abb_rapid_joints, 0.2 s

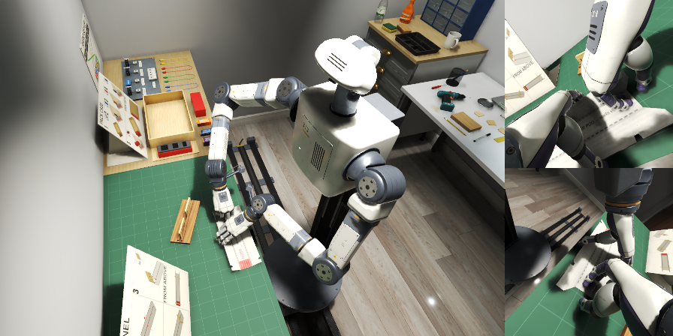R joints 43 57 -85 111 68 -44 -33, 361 -179 19, -1 -16 -99, 10 98 -16, 21, tips 15 28 124, 23 63 125, 6 65 125, -10 40 66, -21 39 59. L joints 18 10 -74 101 -14 -80 71, 371 -78 7, 1 -5 -100, -99 11 -1, 96, tips 15 20 118, 21 -113 118, 4 -115 118, -12 -114 118, -28 -111 97. Torso joints 806. Base. Camera 632 545 1169, -31 -59 -75, -89 45 3
T_ROB_R: MoveAbsJ [42.9,56.7,-84.7,110.5,68.2,-43.8,-33.4], vmax, fine, tool0;
T_ROB_R: g_MoveTo 20.7;
T_ROB_R: Set_thumb [15.0,28.2,124.4];
T_ROB_R: Set_index [23.2,62.6,124.9];
T_ROB_R: Set_middle [6.0,65.1,125.0];
T_ROB_R: Set_ring [-9.6,40.1,66.4];
T_ROB_R: Set_little [-20.8,39.0,59.2];
T_ROB_L: MoveAbsJ [17.8,10.1,-73.7,100.7,-14.4,-79.8,71.0], vmax, fine, tool0;
T_ROB_L: g_MoveTo 96.0;
T_ROB_L: Set_thumb [14.8,19.7,117.8];
T_ROB_L: Set_index [20.6,-113.5,118.3];
T_ROB_L: Set_middle [4.1,-114.8,118.3];
T_ROB_L: Set_ring [-12.0,-114.2,117.6];
T_ROB_L: Set_little [-28.0,-110.9,97.5];
Set_torso [805.6];
Set_base [0.0,0.0,0.0];

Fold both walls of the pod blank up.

T_ROB_R: MoveAbsJ [42.8,56.5,-84.9,109.8,68.2,-43.8,-33.7], vmax, fine, tool0;
T_ROB_R: g_MoveTo 24.0;
T_ROB_R: Set_thumb [15.1,28.7,124.6];
T_ROB_R: Set_index [23.5,67.3,126.5];
T_ROB_R: Set_middle [5.6,66.1,124.9];
T_ROB_R: Set_ring [-9.6,40.2,66.6];
T_ROB_R: Set_little [-20.6,39.0,59.0];
T_ROB_L: MoveAbsJ [18.0,10.0,-73.5,100.7,-14.2,-79.9,70.8], vmax, fine, tool0;
T_ROB_L: Set_thumb [15.8,1.1,123.8];
T_ROB_L: Set_index [20.6,-105.5,121.1];
T_ROB_L: Set_middle [4.1,-110.7,119.8];
T_ROB_L: Set_ring [-12.0,-113.3,118.1];
T_ROB_L: Set_little [-28.0,-110.4,97.9];
Set_base [0.0,-0.3,0.0];
